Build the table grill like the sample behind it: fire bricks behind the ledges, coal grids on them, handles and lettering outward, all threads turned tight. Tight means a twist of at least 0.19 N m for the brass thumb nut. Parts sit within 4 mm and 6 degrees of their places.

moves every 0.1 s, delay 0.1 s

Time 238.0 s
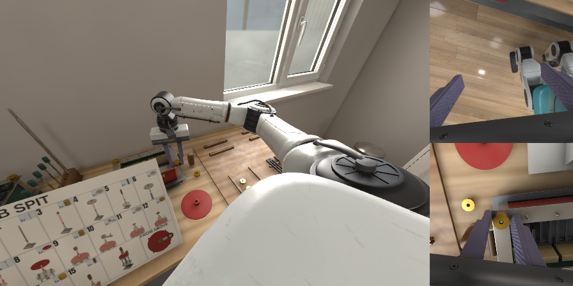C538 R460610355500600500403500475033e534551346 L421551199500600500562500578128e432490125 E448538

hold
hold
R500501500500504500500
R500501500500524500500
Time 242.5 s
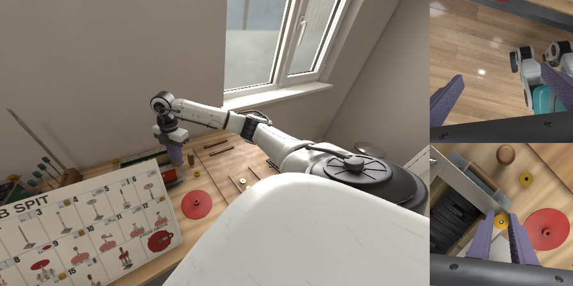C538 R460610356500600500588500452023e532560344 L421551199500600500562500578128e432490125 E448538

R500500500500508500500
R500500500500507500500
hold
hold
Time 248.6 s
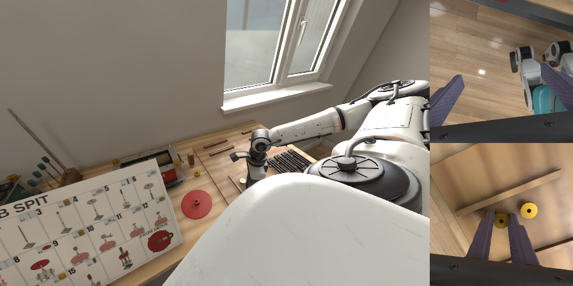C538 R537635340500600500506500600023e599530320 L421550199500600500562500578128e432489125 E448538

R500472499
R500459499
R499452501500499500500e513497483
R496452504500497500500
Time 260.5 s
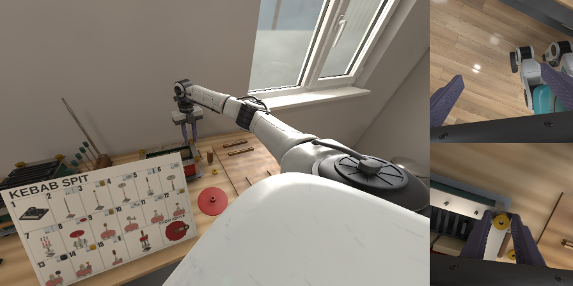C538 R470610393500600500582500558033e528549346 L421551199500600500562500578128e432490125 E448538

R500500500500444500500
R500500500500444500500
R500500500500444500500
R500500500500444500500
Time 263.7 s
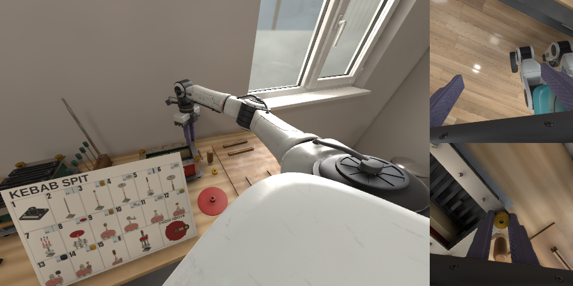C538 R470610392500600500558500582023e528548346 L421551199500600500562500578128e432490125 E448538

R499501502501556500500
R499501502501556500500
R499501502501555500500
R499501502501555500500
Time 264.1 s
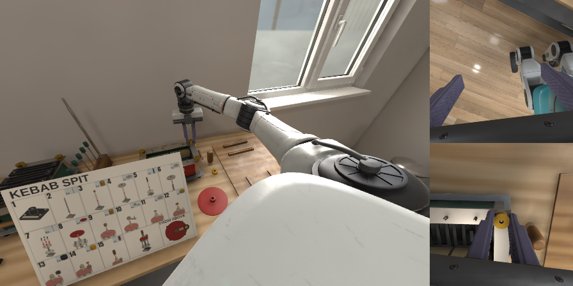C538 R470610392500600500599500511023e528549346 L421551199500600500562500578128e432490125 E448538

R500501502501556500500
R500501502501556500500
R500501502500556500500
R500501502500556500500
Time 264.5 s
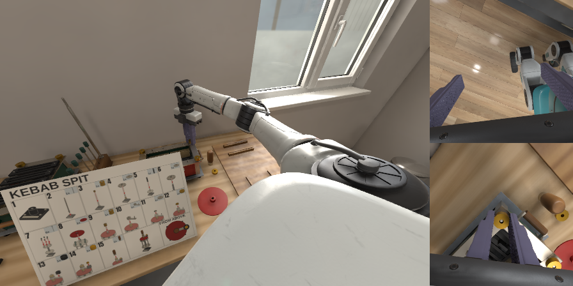C538 R470610392500600500574500433023e528550346 L421551199500600500562500578128e432490125 E448538

R500501502500556500500
R500501502500556500500e497505499
R501501501500552500500
R501501501500532500500
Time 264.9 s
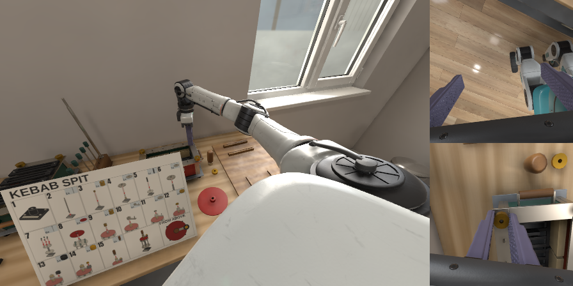C538 R470610392500600500500500400023e528552345 L421551199500600500562500578128e432490125 E448538

R501501501500512500500
hold
hold
R501501501500499500510
hold
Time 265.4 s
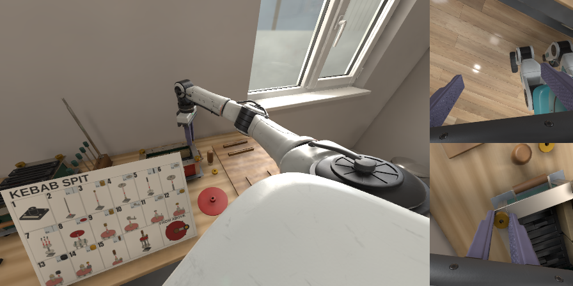C538 R470610393500600500480500402023e528552345 L421551199500600500562500578128e432490125 E448538

hold
hold
hold
R500501500
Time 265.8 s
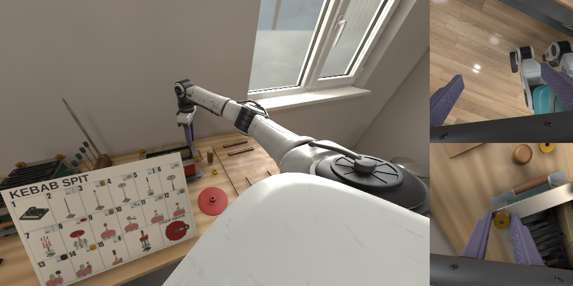C538 R470610393500600500481500402033e528552345 L421551199500600500562500578128e432490125 E448538

R500501500500496500500
R500501500500477500500
R500501500500455500500
R500501500500445500500
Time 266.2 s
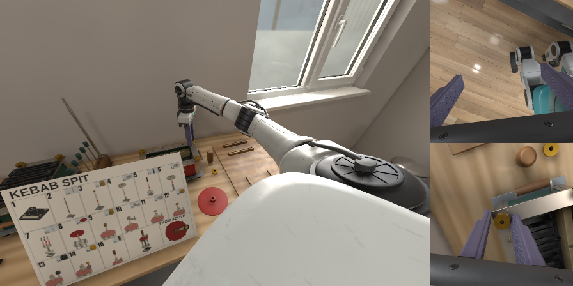C538 R470610393500600500505500400033e528552345 L421551199500600500562500578128e432490125 E448538

R500501500500444500500
R501501501501444500500
R500501501500443500500
R500501501500443500500
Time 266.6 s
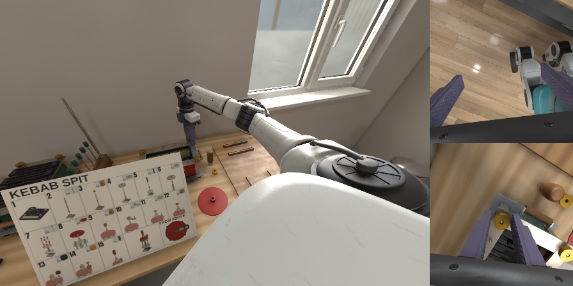C538 R470610393500600500571500430033e528551346 L421551199500600500562500578128e432490125 E448538

R499501500500444500500
R499501499500444500500
R499501499500443500500
R500501499500443500500
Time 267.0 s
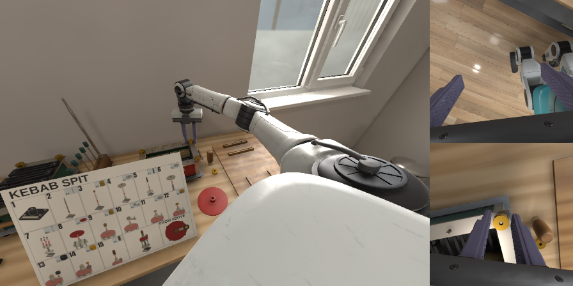C538 R470610393500600500600500508033e528550346 L421551199500600500562500578128e432490125 E448538

R500501500500443500500
R500501500500443500500
R501501500500444500500
R501501500500444500500
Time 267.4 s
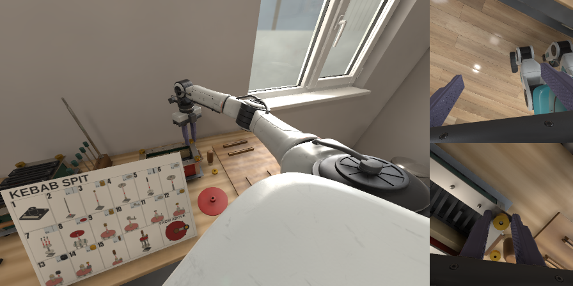C538 R470610393500600500550500587033e529548346 L421551199500600500562500578128e432490125 E448538

R501501501500444500500
R501501501500443500500
R501501501500443500500
R501501501500444500500
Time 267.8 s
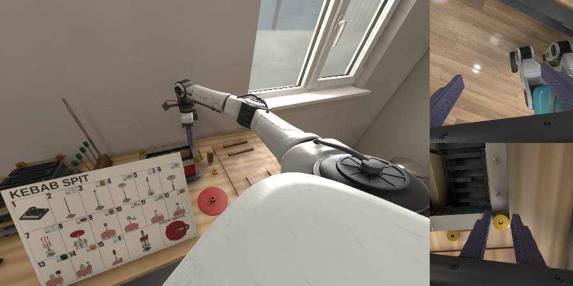C538 R470610392500600500467500594033e529547346 L421551199500600500562500578128e432490125 E448538

R500501501500444500500
R499501500500443500500
R499501499500447500467
R500501500500467500500
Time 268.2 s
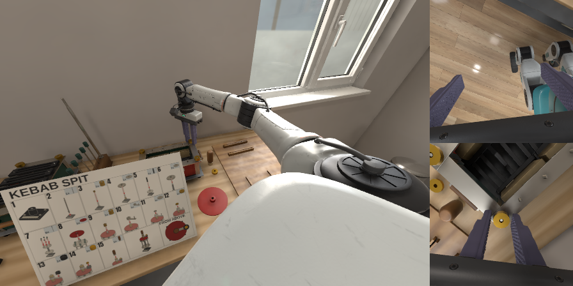C538 R470610393500600500412500547033e529547346 L421551199500600500562500578128e432490125 E448538

hold
R500501501
R499501500500500500500
hold
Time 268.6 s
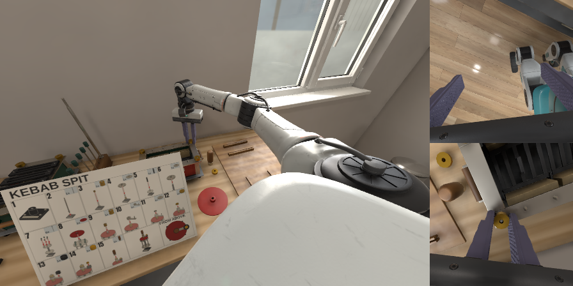C538 R470610393500600500402500519023e529547346 L421551199500600500562500578128e432490125 E448538

R500501500500504500500
R500501500500524500500
R500501500500546500500
R499501500500555500500
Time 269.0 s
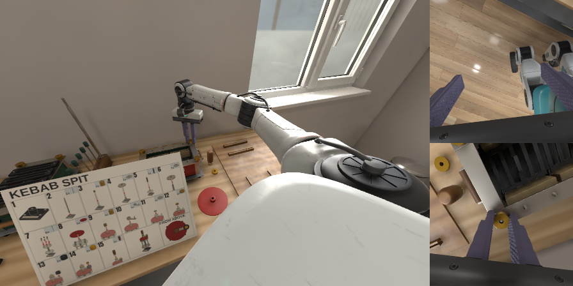C538 R470610393500600500406500533023e529547346 L421551199500600500562500578128e432490125 E448538

R499501500500557500500
R499501500500557500500
R499501501500557500500
R499501501500556500500
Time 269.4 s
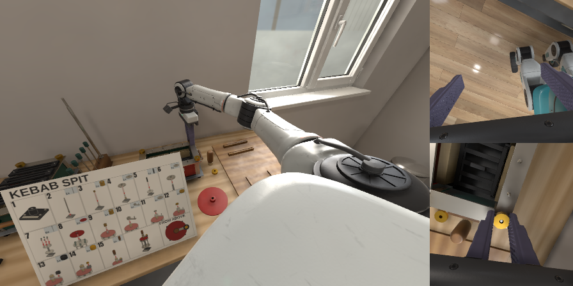C538 R470610393500600500462500593023e529547346 L421551199500600500562500578128e432490125 E448538

R499501501500556500500
R499501501500557500500
R499502501500557500500
R499502501500557500500
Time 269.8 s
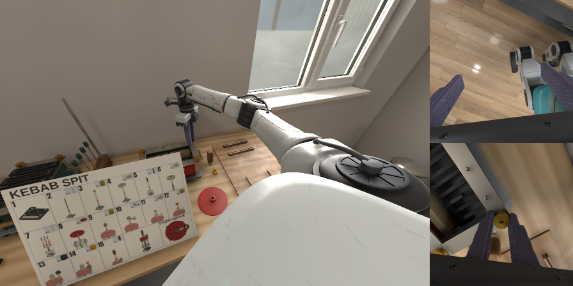C538 R470610392500600500545500589023e529548346 L421551199500600500562500578128e432490125 E448538

R499502502500557500500
R499502502500557500500
R499502502500557500500
R499502502501556500500
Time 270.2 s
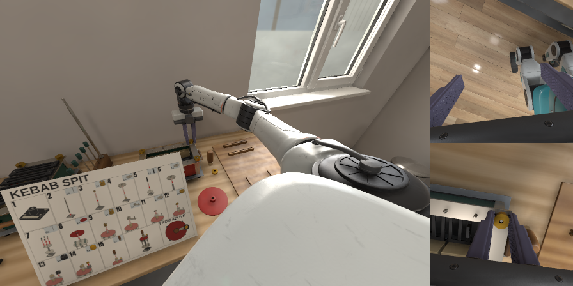C538 R470610392500600500599500513023e528549346 L421551199500600500562500578128e432490125 E448538

R500502502501556500500
R500502502500557500500
R500502502500554500500
R500502502500541500500
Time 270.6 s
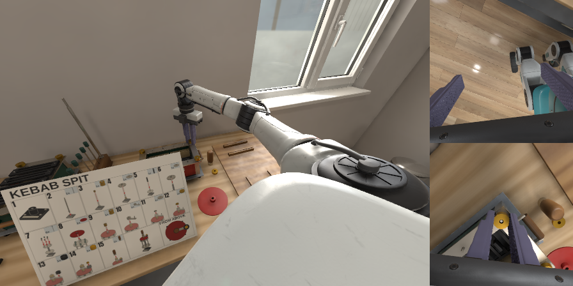C538 R470610392500600500582500443023e528550346 L421551199500600500562500578128e432490125 E448538

R500502501500527500500
R500502501500520500500e499505499
R500502501500519500500
R500502501500519500500
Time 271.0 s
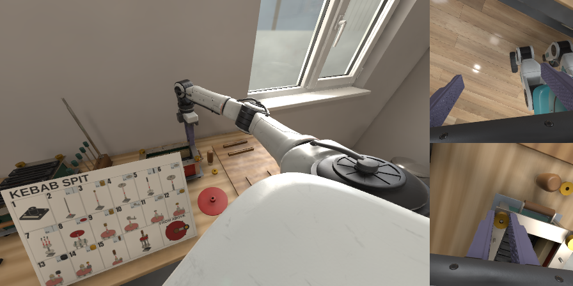C538 R470610392500600500546500411023e528551346 L421551199500600500562500578128e432490125 E448538

R500502501500521500500
R500502501500534500500
R500502501500545500500
R500502501500532500500
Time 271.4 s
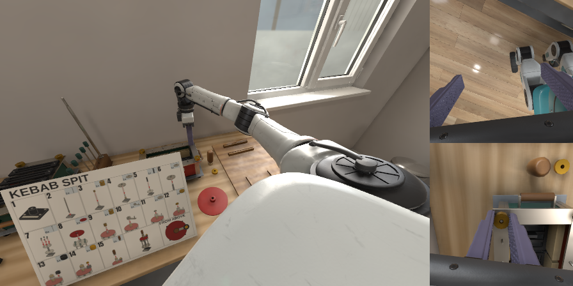C538 R470610393500600500509500400023e528552345 L421550199500600500562500578128e432490125 E448538

hold
R500502501500502500500
hold
R500501500
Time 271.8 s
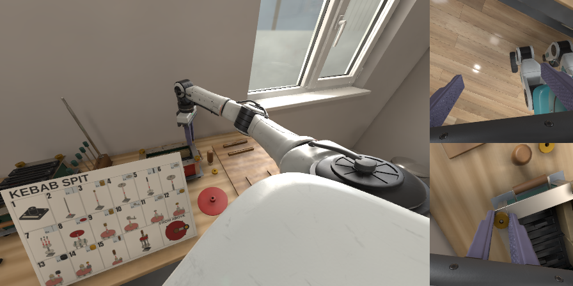C538 R470610393500600500480500402023e527552345 L421550199500600500562500578128e432490125 E448538

hold
hold
hold
R500500500500500500500
hold
hold
hold
R500500500500500500510
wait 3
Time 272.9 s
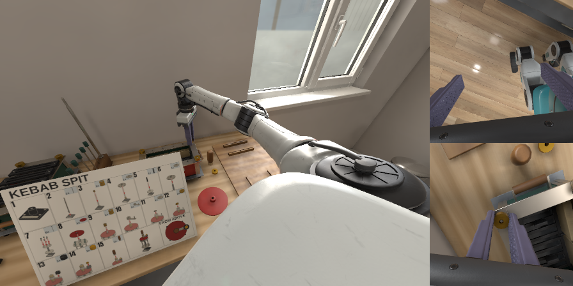C538 R470610392500600500480500402031e528552345 L421550199500600500562500578128e432490125 E448538

hold
R500501500500484500500
R500502501500461500500
R500502501500448500500
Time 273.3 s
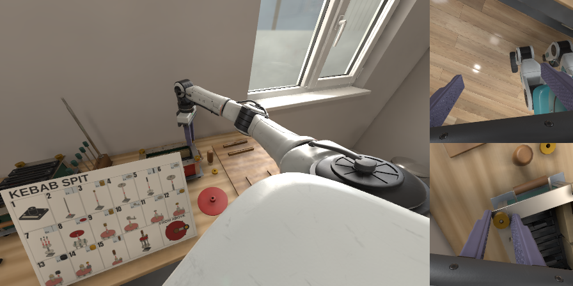C538 R470610392500600500489500401033e528552345 L421550199500600500562500578128e432490125 E448538

R501502501500444500500
R502502501500444500500
R502502502501444500500
R500502501500443500500
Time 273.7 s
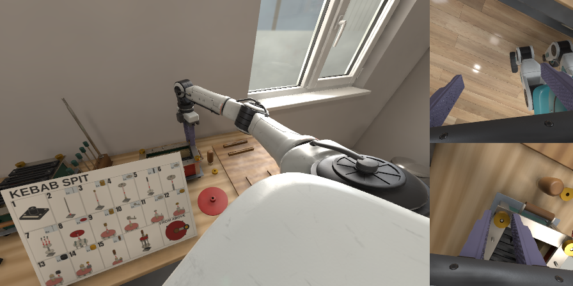C538 R470610393500600500573500432033e528551346 L421550199500600500562500578128e432490125 E448538

R500502501500443500500
R500502501500444500500
R500502500500444500500
R500502500500443500500
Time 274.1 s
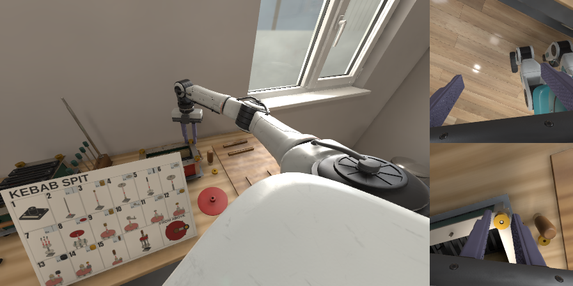C538 R470610393500600500599500510033e528549346 L421550199500600500562500578128e432490125 E448538

R500502500500443500500
R500502499500443500500
R501502499500443500500
R501502500500444500500
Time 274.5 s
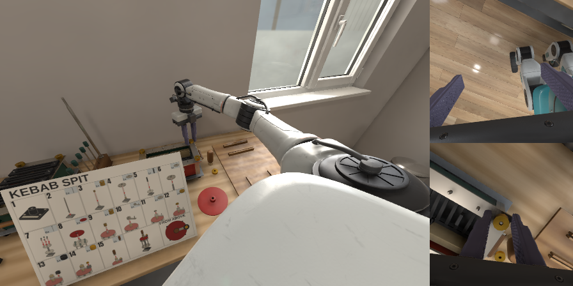C538 R470610393500600500565500576033e528549346 L421550199500600500562500578128e432490125 E448538

R501502500500444499500
R501502501500443499500
R501502501500443500500
R502502501500444500500
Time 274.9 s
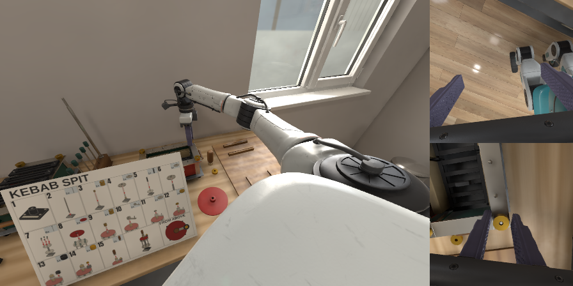C538 R470610393500600500486500599033e528548346 L421550199500600500562500578128e432490125 E448538

R502502501501444500500
R501502502501443500500
R501502502500443500467
R500502502500458500500
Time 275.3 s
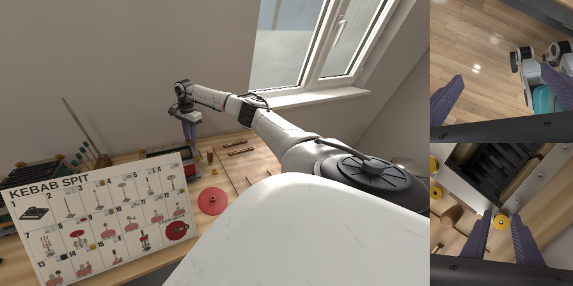C538 R470610392500600500416500554033e529547346 L421550199500600500562500578128e432490125 E448538

R500502502501481500500
hold
hold
hold
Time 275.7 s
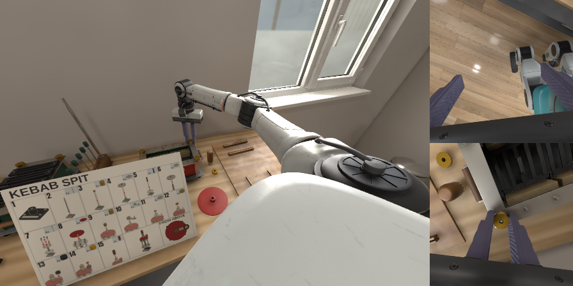C538 R470610393500600500402500518023e529547346 L421550199500600500562500578128e432490125 E448538

hold
R500502501500516500500
R500502501500539500500
R500502501500554500500
R499502501500558500500
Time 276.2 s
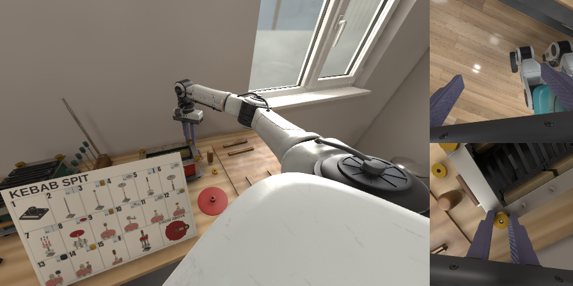C538 R470610393500600500410500544023e529547346 L421550199500600500562500578128e432490125 E448538

R499502501500559500500
R499502501500559500500
R499502501500559500500
R499502501500559500500
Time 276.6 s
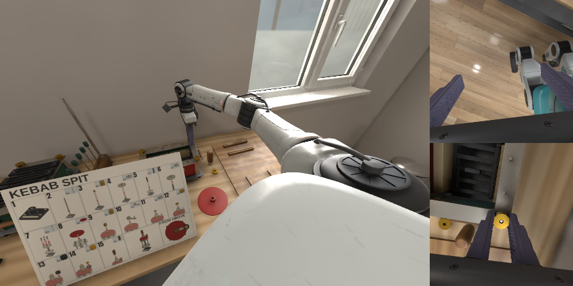C538 R470610393500600500475500597023e529547346 L421550199500600500562500578128e432490125 E448538

R499503501500559500500
R499503501500559500500
R499503501500559500500
R499503501500559500500
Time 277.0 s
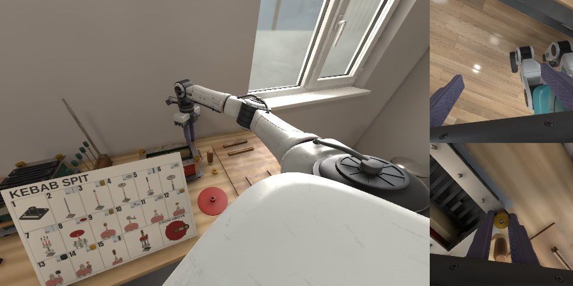C538 R470610393500600500559500581023e529548346 L421550199500600500562500578128e432490125 E448538

R499503501500559500500
R499503501500558500500
R500503501500543500500
R500503501500521500500
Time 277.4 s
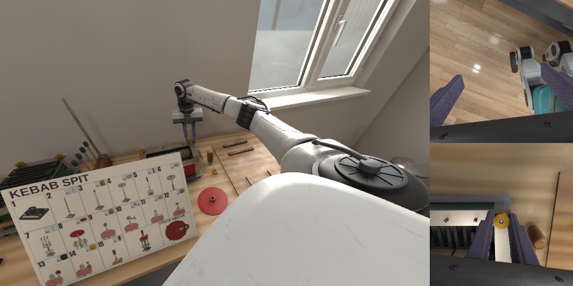C538 R470610393500600500600500508023e528549346 L421550199500600500562500578128e432490125 E448538

hold
hold
R500503501500502500500
R500503501500509500500
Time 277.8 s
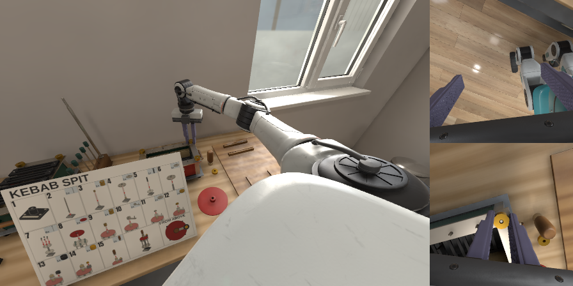C538 R470610393500600500599500490023e528549346 L421550199500600500562500578128e432490125 E448538

R500503501500516500500
R500503501500520500500
R500503501500521500500
R500503501500521500500
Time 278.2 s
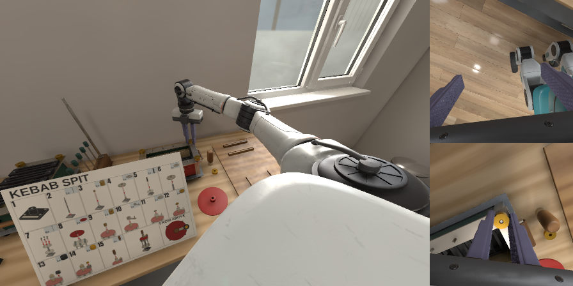C538 R470610393500600500596500471023e528550346 L421550199500600500562500578128e432490125 E448538

R500503501500521500500
R500503501500521500500
R500503501500521500500
R500503501500521500500
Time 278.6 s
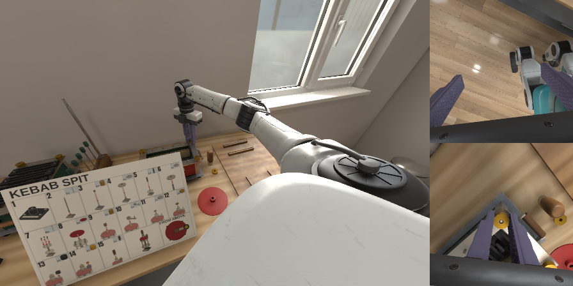C538 R470610393500600500583500444023e528550346 L421550199500600500562500578128e432490125 E448538

R500503501500521500500
R500503501500517500500
R500501500500494500500
hold
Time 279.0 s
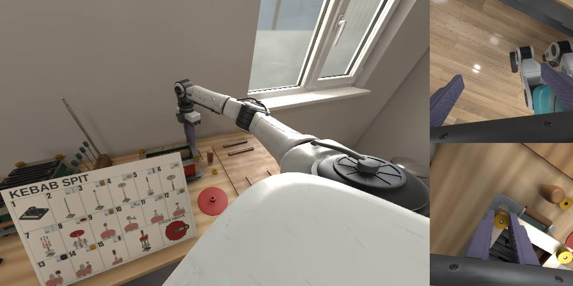C538 R470610393500600500566500425023e528550346 L421550199500600500562500578128e432490125 E448538

hold
hold
R500501500500500500500
R500501500500503500500
R500501500500510500500
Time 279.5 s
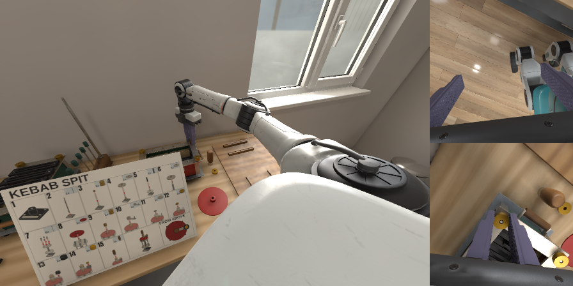C538 R470610393500600500572500431023e528550346 L421550199500600500562500578128e432490125 E448538

R499501500500514500500
R499501500500510500500
hold
hold
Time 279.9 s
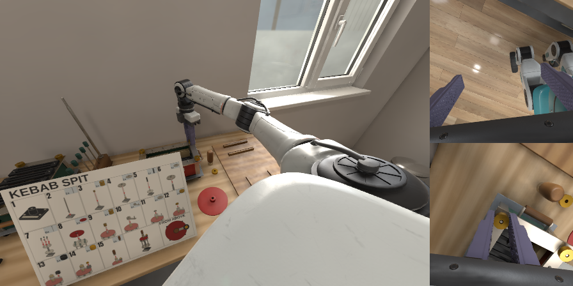C538 R470610393500600500564500423023e528550346 L421550199500600500562500578128e432490125 E448538

R500501500500507500500
R500501500500511500500
R499501500500509500500
hold
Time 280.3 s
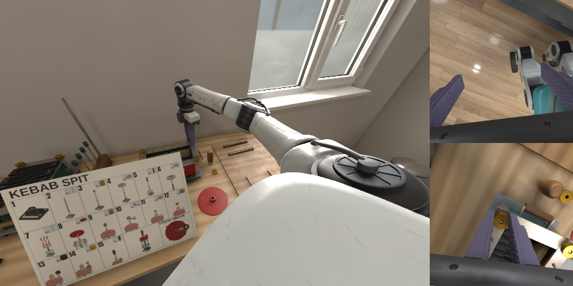C538 R470610393500600500557500418023e528550346 L421550199500600500562500578128e432490125 E448538

hold
R500501500500506500500
R500501500500509500500
R500501500500508500500
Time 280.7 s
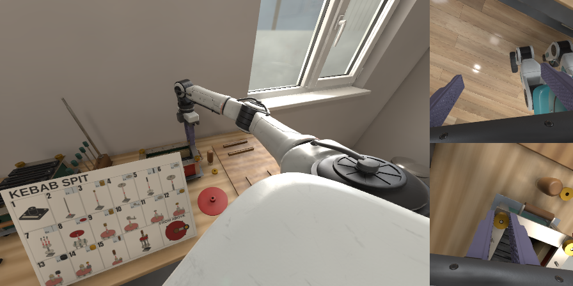C538 R470610392500600500554500416024e528550346 L421550199500600500562500578128e432490125 E448538

hold
hold
R499501500500508500500
R499501500500512500500
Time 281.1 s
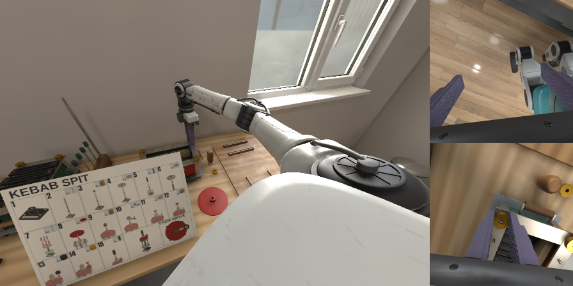C538 R470610392500600500550500413024e528551346 L421550199500600500562500578128e432490125 E448538

R500501500500509500500
hold
hold
R500501500500502500510
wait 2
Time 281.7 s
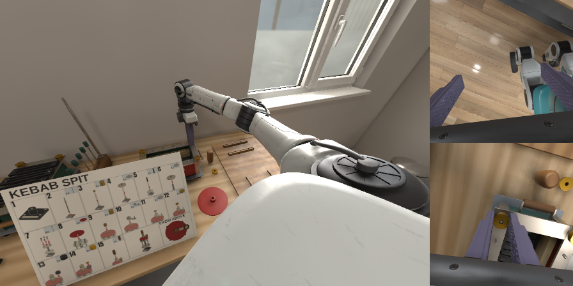C538 R470610392500600500542500409024e528551346 L421550199500600500562500578128e432490125 E448538

hold
R500501500
hold
R499500500
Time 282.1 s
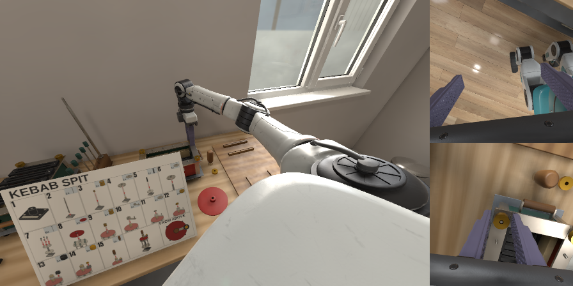C538 R470610393500600500541500409034e528551346 L421550199500600500562500578128e432490125 E448538

R499496500
R500489500
R501477499500499500500
R505468497500496500504
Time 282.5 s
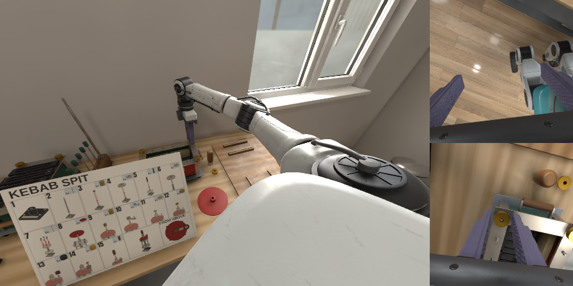C538 R470607392500600500541500409034e528550346 L421550199500600500562500578128e432490125 E448538

R516469494500489500500
R529476489500481500500
R538484485499473501500
R543490483499469500500
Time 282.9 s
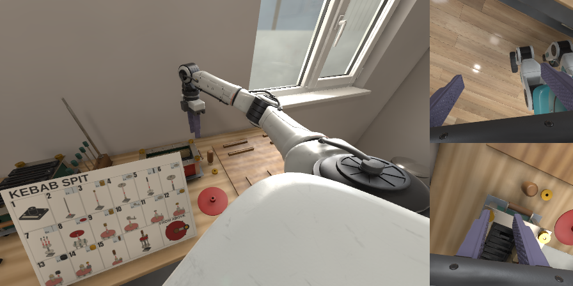C538 R479594389500600501560501420038e536546347 L421550199500600500562500578128e432489125 E448538

R546493481500467500500
R546493481499467500500
R546493481499467499500
R546493481499467499500
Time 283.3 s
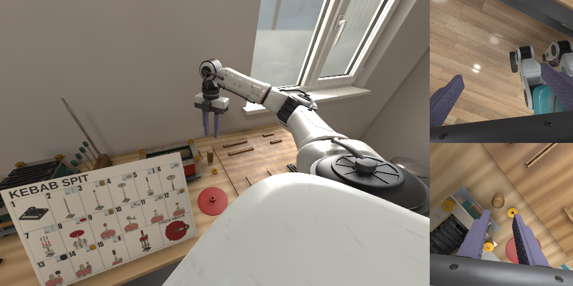C538 R501591380500600501593501464038e564544343 L421550199500600500562500578128e432490125 E448538

R546492481499467500500
R546492481499467500500
R546493482499467500500
R545493482499468500500
